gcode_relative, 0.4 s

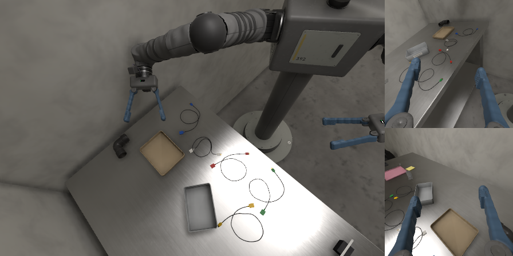R 481 -606 293, 92 21 -34, 25 -97 8, 124. L 397 65 231, 13 -92 -37, -90 5 -43, 118. Camera 757 -285 928, -38 -19 -90, -22 97 -11

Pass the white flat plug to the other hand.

T2 G91 G1 X15.8 Y-67.9 Z-20.4 A2.6 B4.1 C5.2 S99.8
